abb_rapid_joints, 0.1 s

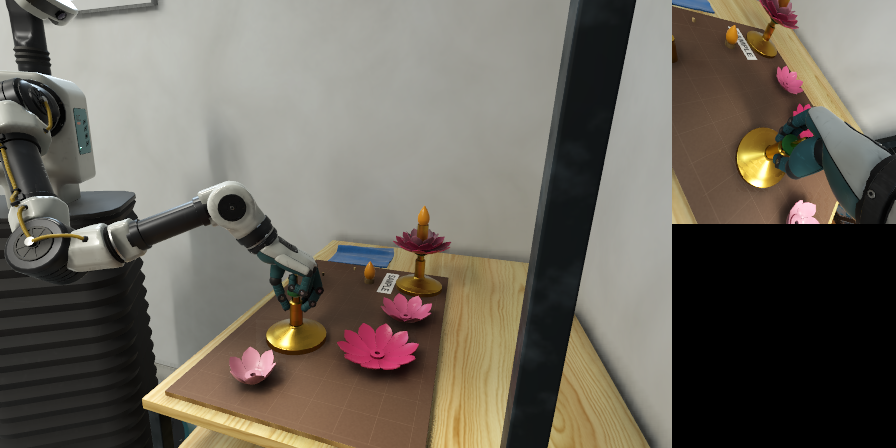R joints 19 39 92 36 -73 6, 523 -463 82, -1 0 -100, 100 -8 -1, 17, tips 14 31 124, 24 63 125, 6 64 126, -10 41 57, -21 41 52. Torso joints 387. Base. Camera 413 -1097 407, 27 93 -26, 96 -28 1
MoveAbsJ [19.4,39.2,91.6,36.0,-73.2,5.6], vmax, fine, tool0;
g_MoveTo 17.3;
Set_thumb [14.4,31.4,123.9];
Set_index [24.0,63.0,125.5];
Set_middle [6.1,64.4,125.8];
Set_ring [-9.6,40.9,57.2];
Set_little [-21.4,40.8,52.1];
Set_torso [387.5];
Set_base [0.0,0.0,0.0];

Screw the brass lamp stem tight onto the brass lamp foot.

MoveAbsJ [21.6,29.6,91.6,9.9,-81.0,32.1], vmax, fine, tool0;
g_MoveTo 2.7;
Set_thumb [15.8,40.6,121.8];
Set_index [23.0,57.0,123.4];
Set_middle [5.8,57.0,123.3];
Set_ring [-10.6,41.7,56.7];
Set_little [-21.1,40.9,52.0];
Set_base [0.0,-0.2,0.0];
